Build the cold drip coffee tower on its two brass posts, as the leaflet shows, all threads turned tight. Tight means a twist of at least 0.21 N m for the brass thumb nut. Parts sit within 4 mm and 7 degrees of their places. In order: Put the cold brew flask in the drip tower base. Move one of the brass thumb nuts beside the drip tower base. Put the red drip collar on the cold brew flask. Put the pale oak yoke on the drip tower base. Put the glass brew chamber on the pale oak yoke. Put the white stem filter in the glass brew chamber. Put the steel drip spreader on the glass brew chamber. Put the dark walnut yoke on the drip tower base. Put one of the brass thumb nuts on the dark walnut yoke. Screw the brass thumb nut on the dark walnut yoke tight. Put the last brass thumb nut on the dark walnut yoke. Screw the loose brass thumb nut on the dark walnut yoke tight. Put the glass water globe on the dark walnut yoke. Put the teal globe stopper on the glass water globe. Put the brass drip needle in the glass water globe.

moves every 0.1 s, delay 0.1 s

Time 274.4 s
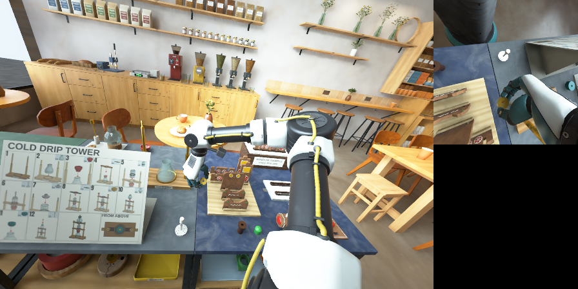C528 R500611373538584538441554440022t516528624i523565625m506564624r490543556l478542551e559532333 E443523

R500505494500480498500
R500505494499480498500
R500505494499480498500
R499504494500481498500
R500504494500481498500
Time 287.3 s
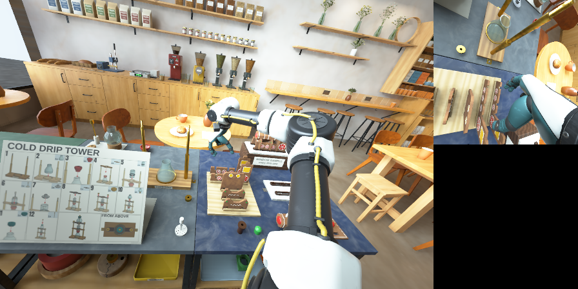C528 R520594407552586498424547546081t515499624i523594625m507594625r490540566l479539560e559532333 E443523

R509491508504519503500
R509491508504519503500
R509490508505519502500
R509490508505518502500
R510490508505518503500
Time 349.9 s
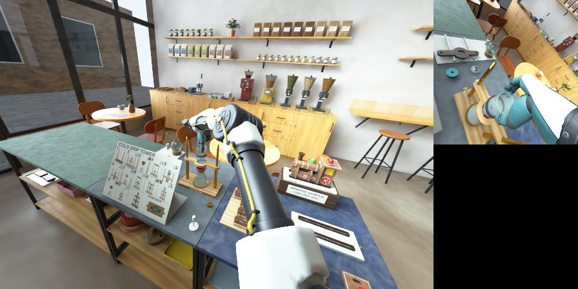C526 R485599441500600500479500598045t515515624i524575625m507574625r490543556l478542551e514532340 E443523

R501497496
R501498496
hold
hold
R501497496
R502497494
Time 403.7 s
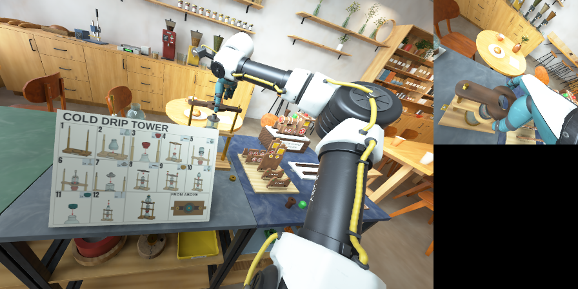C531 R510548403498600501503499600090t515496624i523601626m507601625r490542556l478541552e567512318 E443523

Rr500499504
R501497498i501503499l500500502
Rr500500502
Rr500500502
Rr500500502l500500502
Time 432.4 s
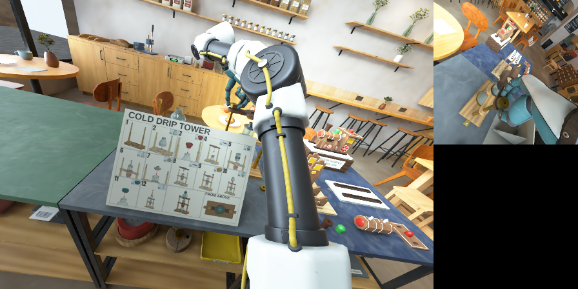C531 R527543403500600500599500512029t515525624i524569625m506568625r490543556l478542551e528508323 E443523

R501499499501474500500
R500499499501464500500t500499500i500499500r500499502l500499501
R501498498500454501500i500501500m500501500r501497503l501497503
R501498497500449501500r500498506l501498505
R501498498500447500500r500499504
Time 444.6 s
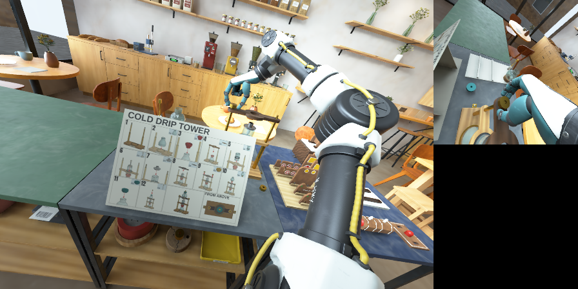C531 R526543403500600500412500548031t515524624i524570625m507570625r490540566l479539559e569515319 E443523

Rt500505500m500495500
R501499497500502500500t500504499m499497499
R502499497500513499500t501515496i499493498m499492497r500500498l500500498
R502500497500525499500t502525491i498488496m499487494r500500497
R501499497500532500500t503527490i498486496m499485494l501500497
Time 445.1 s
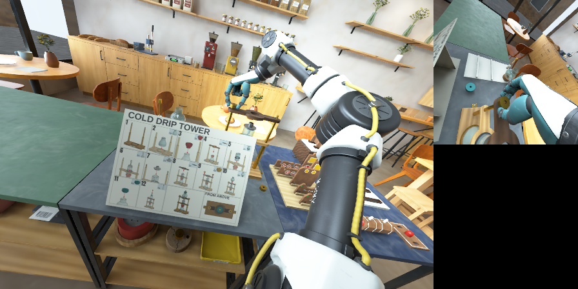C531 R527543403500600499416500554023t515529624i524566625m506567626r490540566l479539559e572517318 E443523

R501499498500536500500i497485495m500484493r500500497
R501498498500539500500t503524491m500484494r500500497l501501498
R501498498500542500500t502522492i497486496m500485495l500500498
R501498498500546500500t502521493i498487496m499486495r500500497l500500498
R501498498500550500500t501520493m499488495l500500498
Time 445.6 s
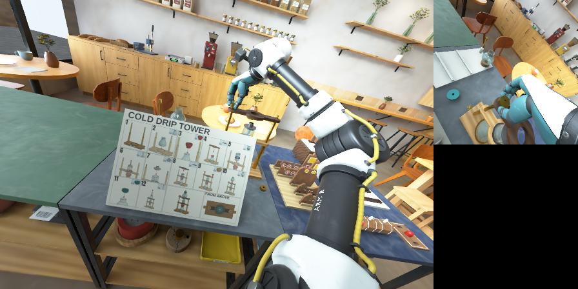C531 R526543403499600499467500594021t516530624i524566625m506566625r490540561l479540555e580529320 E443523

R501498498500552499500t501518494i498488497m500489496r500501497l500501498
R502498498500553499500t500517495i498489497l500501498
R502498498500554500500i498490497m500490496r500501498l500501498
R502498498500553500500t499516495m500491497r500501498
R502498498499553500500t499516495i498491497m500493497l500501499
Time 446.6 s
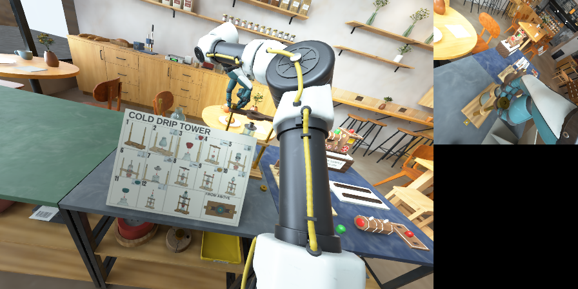C531 R527543403499600501598501520022t515527624i524564625m507565625r490543556l478542551e536505321 E443523

R500498496499519500500t500513497i499495499m500495499
R500498496500511500500t500502500i500499500m500499500
R501499496500500500500t500498500i500502500m500501500
R501499496500488500500t501496500i500504500m500504499
R501499496500480500500
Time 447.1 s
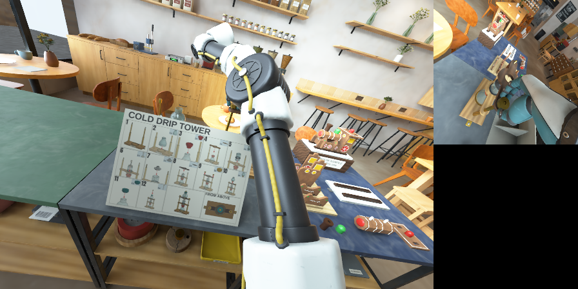C531 R527543403499600501600501496025t515526625i524565625m507565626r490543556l478542551e524511324 E443523

R501499497500477501500
R500499498500476501500
R500499499500469500500
R500498498500458500500r500499501l500500501
R501498498500451500500i500501500r500498504l501498503
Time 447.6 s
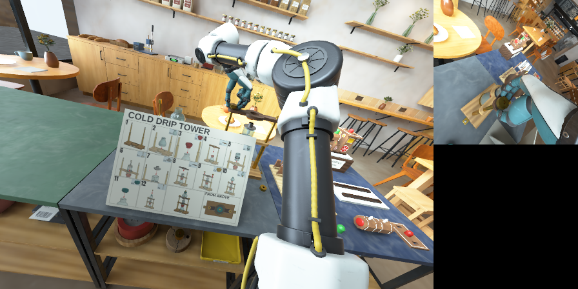C531 R527543403499600500593501538031t516523625i524568625m507569625r490543556l478542551e542504319 E443523

R501498498501448501500t499500500r500499503l501497504
R500499498501447501500m500501501r500499506l501497504
R500499498500446500500l500499505
R500499499500447500500t500501500l500501503
R500498499500448500500r500500502l500501503
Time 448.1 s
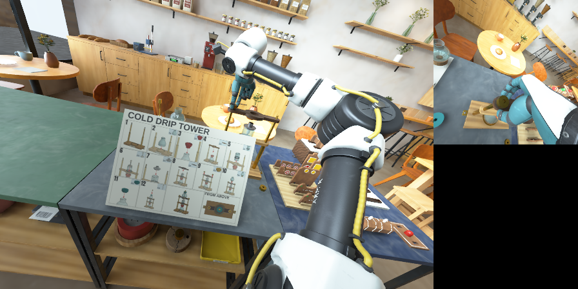C531 R526543403499600499525501597032t515523624i524570625m507570626r490541562l478538556e573518319 E443523

R500498498501452500500r500500502
R500498498501455500500
R501498498500458500500r500500502
R501498498500461500500r500499501
R501498498500465500500r500499501
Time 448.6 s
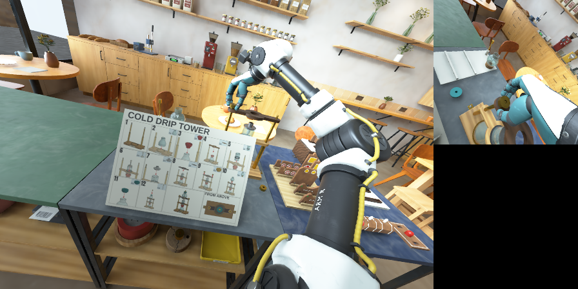C531 R526544403500600499443501582031t515524624i524570625m507570626r490541565l478539559e579527319 E443523

R501498498501467500500t500503500i500498500m500497500
R499496498501476501500t500505500i499500500m500494500
R499496498501488501500t500505500
Rt500502500i500499500m500498499
Rt501511497i500494499m499495497r500500498l501500499
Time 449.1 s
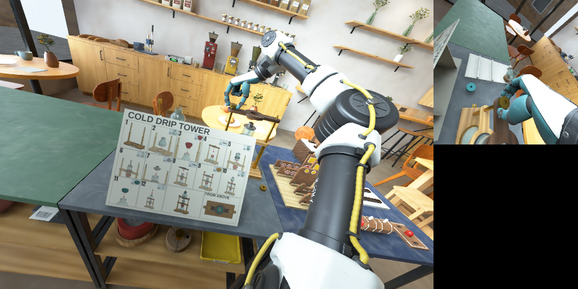C531 R526543403500600500412500548027t515527625i523569625m507567626r490540566l478539559e569515319 E443523

Rt502520493i499489497m499491495r500500497l501500497
Rt502522492i499489497m499489495
R500498497t502522493i499489497m500488496r500500497
R500498497t502522492r500500497l501500498
R500498497500504500500l501501498
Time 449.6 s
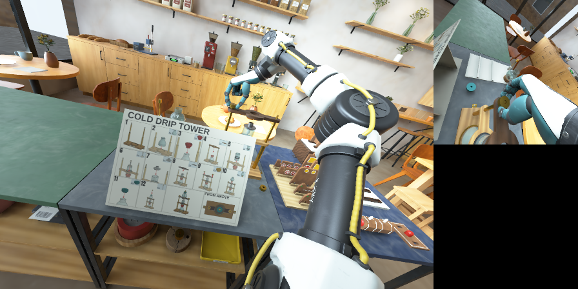C531 R526543403500600500412500548022t515529624i524566625m506566625r490540562l479539556e569515319 E443523

R501499497500516499500t501521493m500489496r500500497l500501498
R501499497500527499500t501519494i498491498m500490496l500500498
R501498497500533500500t502519494r500501497l500500498
R501498497500537500500t503521493i498490497m499488495l500501498
R501498498500539500500i498489497m499487495r500501498l500501498
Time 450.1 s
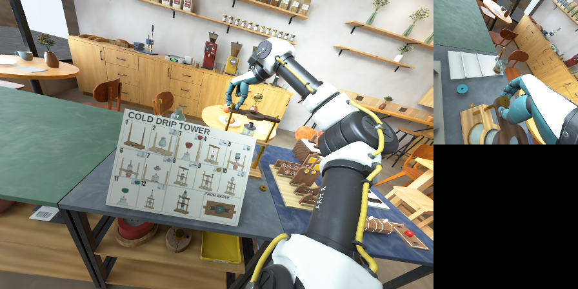C531 R526543403500600500437500578022t515530624i524566625m507567625r490540558l479540553e578524319 E443523

R500498498500543500500m499488495r500501498
R501498498500547500500r500501499l500501499
R501498498500550500500t502520493i498490497m500489496
R501498498500552500500r500502499
R501498498500554500500
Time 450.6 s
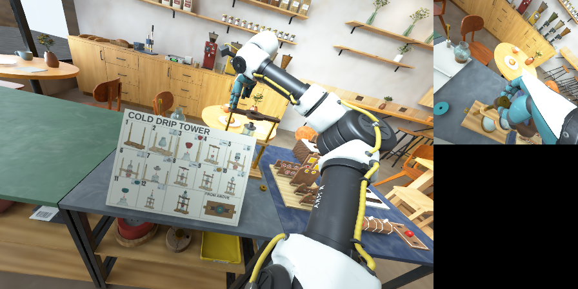C531 R526543403499600500514500599022t516530624i524566625m506566625r490542556l478542551e577523319 E443523

R501498498499554500500
R501498498499553500500
R502498498500553500500t500520493m500491497
R502498498500549500500
R501498497500538500500
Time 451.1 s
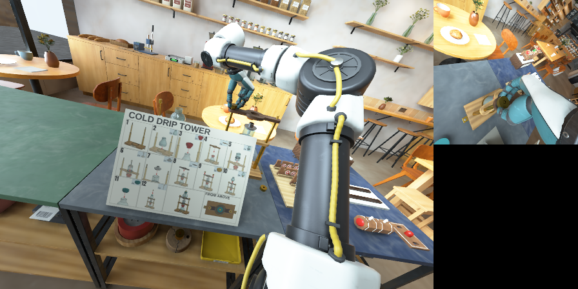C531 R527543403499600501589500545022t516528624i524565625m507564625r490543556l478542551e550504318 E443523

R501498497499528500500
R501498497499524501500
R501498497500523501500i498492498m499493497
R501498497500517501500t500510498i499496499m500496499
Rt501500500i500501500m501500500
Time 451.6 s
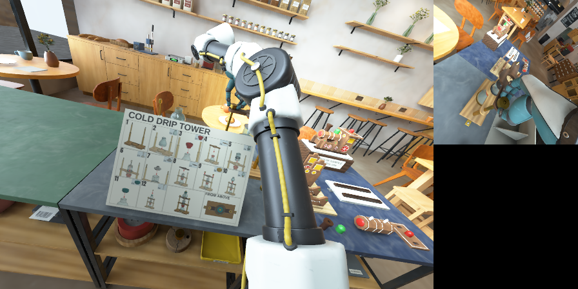C531 R527543403499600501600501498022t515528624i524565625m506565625r490543556l478542551e526509323 E443523

R502498496500496500500t501497500i500502500m501502500
R502498496500485500500t501497500i500504500m500503500
R501499497500479500500
R500499497500477501500i500501500
R500499498500475501500
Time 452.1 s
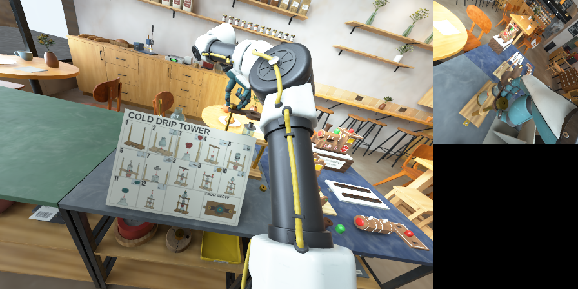C531 R527543403499600500599501516030t516524624i524569625m507568625r490543556l478542551e531506322 E443523

R501498499500466500500
R501498498501456500500m500502500r500498504l501498502
R501498497501450501500t499500500i500501500l500499502
R501499498500447501500r500498507l501498505
R500499499500447500500l500500504
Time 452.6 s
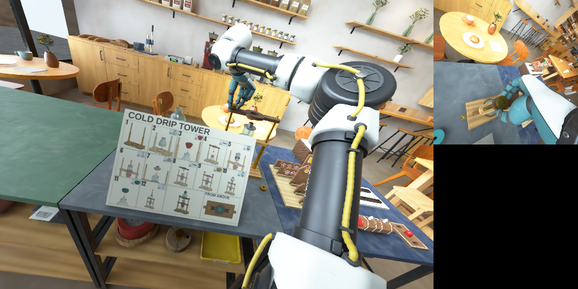C531 R527543403499600500563501578031t516524624i524569625m507570625r490541559l478541553e558506318 E443523

R499499499501447500500r500499504l500500503
R499499498501448500500l500500502
R500498498500449500500r500500501
R501498498500452500500
R501498498501457500500l500499501
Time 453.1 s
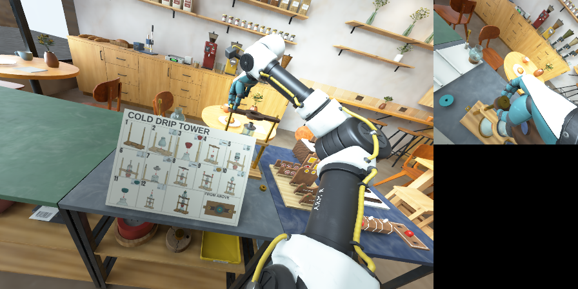C531 R526543403499600499474501596031t515524624i524570625m507570625r490540564l478540557e578527320 E443523

R501499498500460500500r500500501
R501498498500462500500
R501497498501465500500
R500497498501469500500t500505500i500496501m500494500r500500501l501500501
R499497498501480500500i500501500
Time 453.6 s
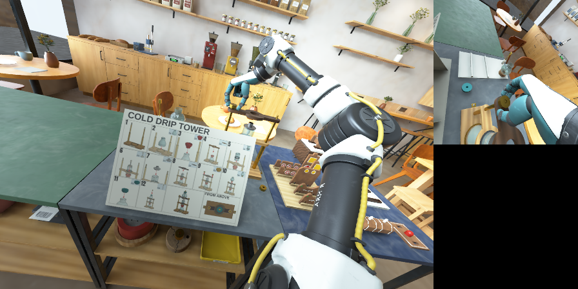C531 R526544403500600499418500558031t515524624i524570625m507570625r490540565l478539558e575520319 E443523

Rt500505500m500499500
R501498497500498501500t500504499i500497499m500497498
Rt501514496i499491499m499493497r500500498l500501498
R500498497500500500500t502522493i499486497m499487495r500500497l500500497
Rt502522492m499486495
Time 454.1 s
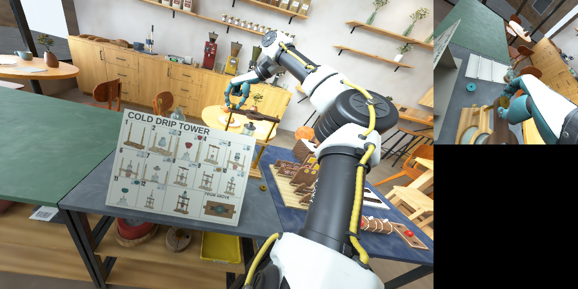C531 R526543403499600500412500547023t515529624i524566625m506567625r491540565l479539558e569515319 E443523

R500498497500502500500t502523492i498488497r500500497l501500498
R501499497500514500500r500500497l501501498
R502499497500526499500l501501498
R501499497500534500500t502524491i498487496m500487495r499500497l500500498
R501499498500537500500t503527490i498485495m500484494l500500498
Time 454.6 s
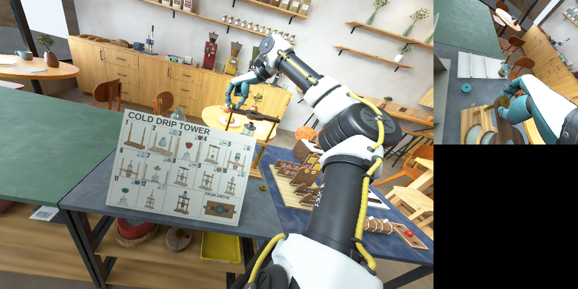C531 R526543403500600499426500568021t515530624i524566625m506566625r491540561l479540555e575520318 E443523

R501498498500540500500t504530487i498483494m500483492r500501497l500500498
R501498498500543499500t504532486m499482492l500501498
R501498498500545500500i497483494r500501498
R501498498500547500500t504529488i497485495m499484493r499501498l500501499
R502498498500547500500t503524491i497487496m500487495l500501499
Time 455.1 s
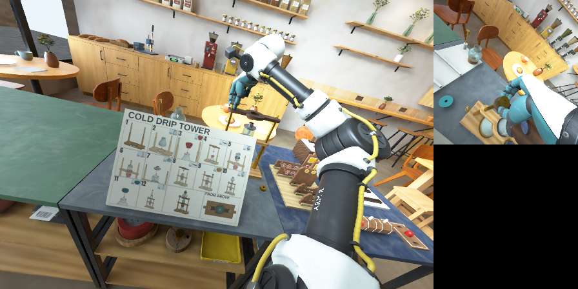C531 R526543403499600500492500600020t515530624i524565625m505565625r490541557l479541552e579528320 E443523

R502498498499547500500t504527489i497485495m500486494r500501499
R502498498499546500500t504530487i497483494m500484493r500502499
R502498498500543500500t506532486m500483493
R502498497500539500500
R503498496499537500500t510532486
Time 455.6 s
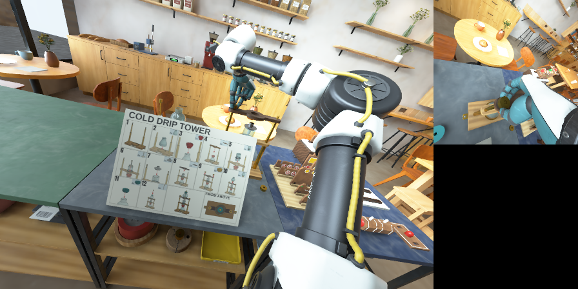C531 R526543403499600501565500576020t510530623i525564625m506566625r490543556l478542551e563509317 E443523

R503498496499537500500t512532486m499482492
R501497497499537500500t513533486m499485493
R500498499499536500500i496483494m499488495
R499498501500531500500t514532486m499493497
R499497501501526501500
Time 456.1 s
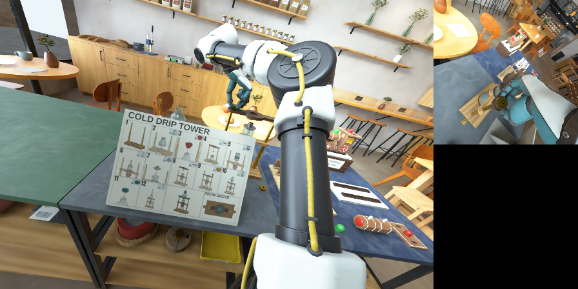C531 R527544403499600500598501521015t506532623i524564625m506559623r490543556l478542551e538504321 E443523

R499497500501523501500t519530487
R499497500500515501500
Rt513528490i498483495m500489496
R500498502501501501500t513525491m500490496
Rt513522492i498483495m500491496
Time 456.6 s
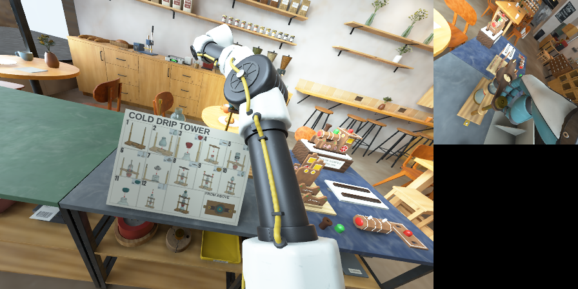C531 R527543403500600500600500494008t503539621i524564625m505557623r490543556l478542551e522513326 E443523

Rt514516495i498486496m500493497
Rt513513496i498488496m500495497
Rt512508498i498491497m501498498r500499502l500500501
Rt509496502i499499499m501506501r500499504l501499503
Rt507487503i499505500m501511502r500497507l501498507
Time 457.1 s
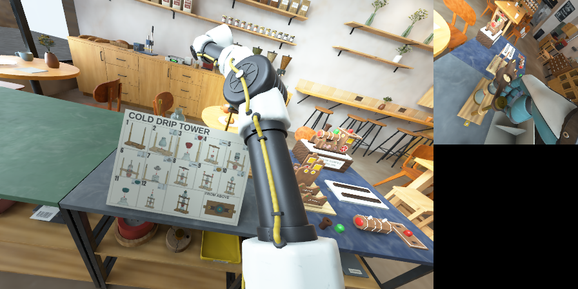C531 R527543403500600500600500493008t502539621i524564626m506558623r490542557l478542551e521513326 E443523

R500499501501498501500t508486503i499505500m501512502r500499505l500498505
R500499500500491501500t511487503i500505500m500510501
R502498498500482500500t513491501m500504500r500500502l500500502
R502497496500477500500t506497501i500501500m500501500r500500502
R501497496500476501500t502501500m500498500r500500502
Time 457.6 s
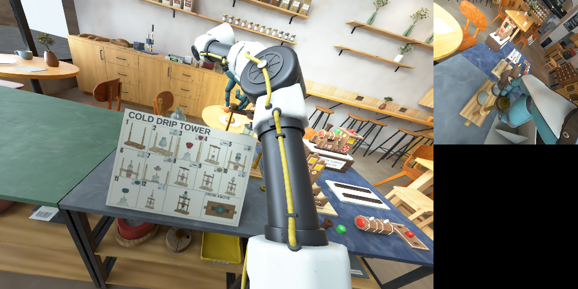C531 R527543403500600500599500510036t516521624i524571626m506572625r490541563l478539558e528508323 E443523

R501498497500469501500t498503500i500499500r500500502l500500501
R501499499500460500500
R501499498501454500500t499501500
R500498498501454501500t499503500i500496500m500496500
R498498498501467501500t500510500i500494500m500495500
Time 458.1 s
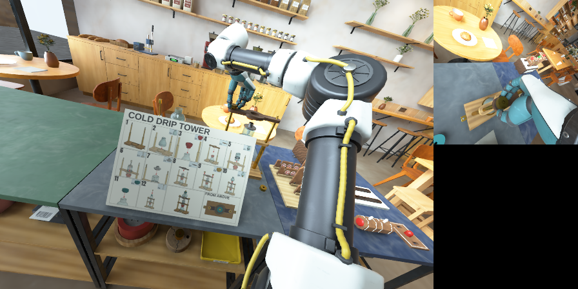C531 R527543403499600500572500570032t515523624i524570626m506570625r490541565l478539559e554505318 E443523

R498498499t500507500i500494500m500495500
Rt500500499i500499500m500495500
R498499499500500500500t501505499i499495499m500498499
Rt503518494i498489496m500492496r500500498l501500499
Rt504531489i498483494m499486493r500500497l501500497
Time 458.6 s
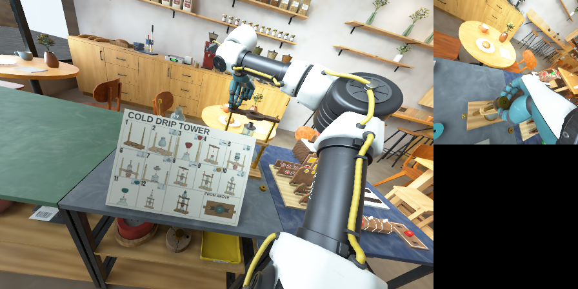C531 R526543403499600500556500583024t514527624i524567626m506566626r490541565l478539559e564509317 E443523

R500498498t505535485i498481493m499483492
R500498498500501500500r500500497
R500498498500512500500r500500497l501501498
R500498499500526500500i496482494l501501498
R500498499500534500500r500500497l500500498
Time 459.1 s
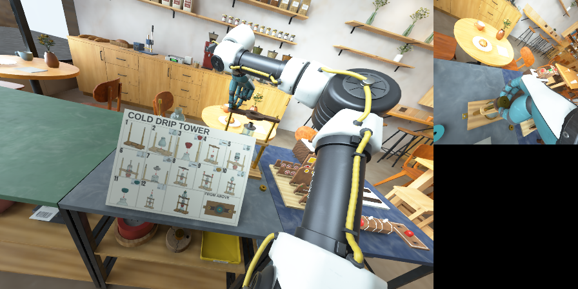C531 R526543403499600500564500576020t512530624i526565625m505565625r490541561l479540555e562508317 E443523

R500498500500536500500t509533486l500500498
R501498500500537500500
R501498500500536500500t515532486r500501498l500501498
R501498500500531500500t519533486m500483493
R501497499500524500500
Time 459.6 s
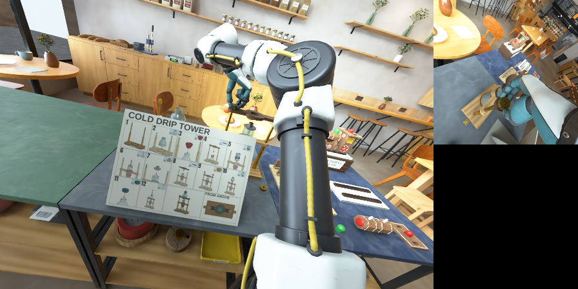C531 R526544404499600501597501524018t502531622i525562625m506565625r490541558l479541552e537504320 E443523

R501497498500519500500t523533486r499501499l500501499
R502498498500517501500
R501498499500513501500t523532487i496487495
R500499500500507500500t524531487m499485493r500501499
R501499499t525530488i497487495
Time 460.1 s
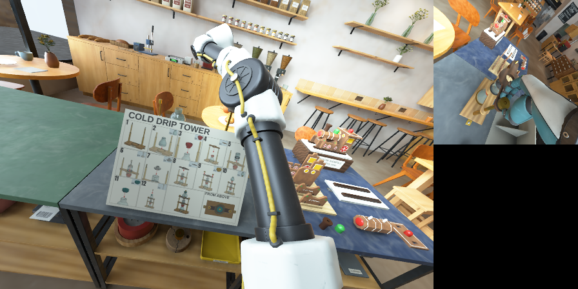C531 R526543404499600500600501495019t504531623i524563625m506565625r490542557l478542551e520515327 E443523

Rt524529488
Rt524530488
R501499499
hold
hold
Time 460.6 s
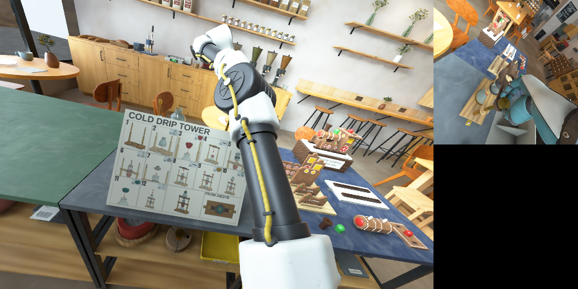C531 R526543404499600500600501495019t505531623i524563625m505565625r490543556l478542551e518517328 E443523

Rt513516496i498492498m500492497
R501498499t501500500i500499500m500499500
Rt500498500i500502500m500502500
R501499498501499500500t501496500i500504500m500504500
R502499497501493500500t505493500i500507500m500505499r500499502l500499501
R502498496500487500500t509494501m501505499r500497503l500500503
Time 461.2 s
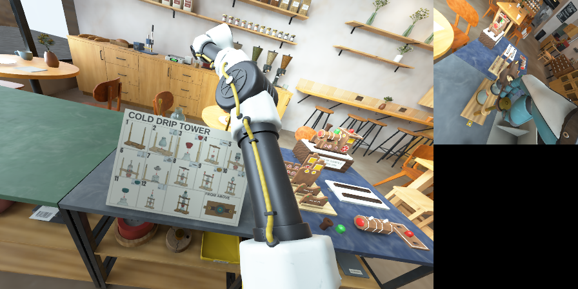C531 R526543404499600501600501496026t504527623i524566625m505570626r490543556l478542551e519516327 E443523

R502497495500484500500t508497501i500503500m501503500r500498506l500499503
R501498496500484500500t506500501m501498500r500499504l501498506
R500498497500484501500r500500503
R501499498500480501500t502501500r500500502l500500503
R501499498501470500500r500500502l500500502
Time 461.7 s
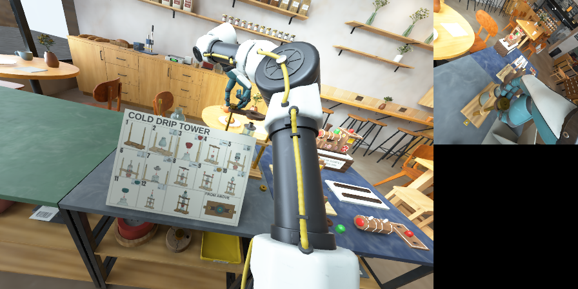C531 R526543404499600500597501524033t514523624i524570625m506570625r490540562l479539558e533506321 E443523

R502498497501460500500r500500502
R501498496500455500500r500500502
R500498496500457500500t500506500i499493500m500494500r500500502
R498498497501473500500t501503500i499499500m500499500
Rt501514497i499493499m500494498r500500499l501500499
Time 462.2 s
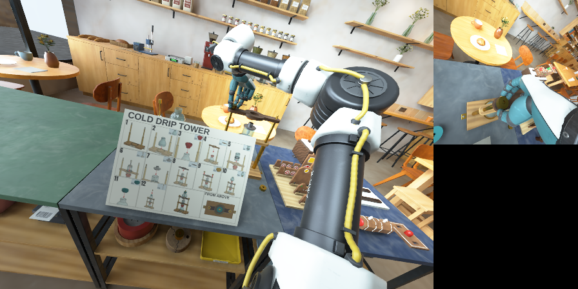C531 R526543403499600500558500581027t515525624i524567625m506567625r490540565l478539559e561508318 E443523

R498498498t503526491i498488496m499489495r500500497l501500497
Rt504532487i498483494m499485494
R500498498500500501500i498483494r500500497
Rt505530488i498482494m500484494r500500497l500500498
Rl500500498
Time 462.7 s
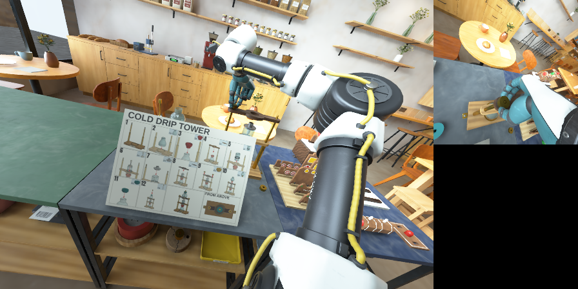C531 R526543403499600500556500583021t514530623i524566625m505566624r490540562l479540556e564509317 E443523

R501498498500504500500r500500497l500501498
R500498499500516500500r500501497l501501498
R500498499500529500500
R500498499499535500500t506531487i497484495r500501498l500501498
R500498499499536500500
